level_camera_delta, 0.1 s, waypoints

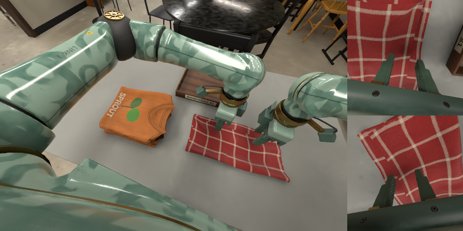R 278 411 181, -4 100 1, -45 -1 -89, 37. L 163 412 235, 3 100 -3, 44 1 90, 39. Base. Camera 455, 0 84 54, 100 0 0

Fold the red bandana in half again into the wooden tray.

R489490482500526501506 L507490506500525499505 B500499500
